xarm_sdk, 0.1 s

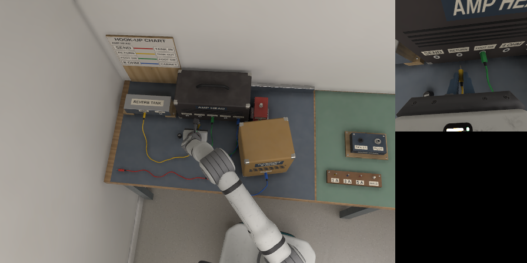R 580 473 59, 65 10 -75, 15 -99 -1, 11. Base. Camera 40 177 1609, 31 18 -93, 26 -96 -10
arm.set_servo_cartesian([580.2, 473.0, 58.8, -179.5, -41.1, 8.2])
arm.set_gripper_position(81)
base.move(0.0, 0.0, 0.0)

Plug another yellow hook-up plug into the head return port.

arm.set_servo_cartesian([586.1, 473.6, 58.5, -179.4, -41.1, 8.1])
arm.set_gripper_position(0)
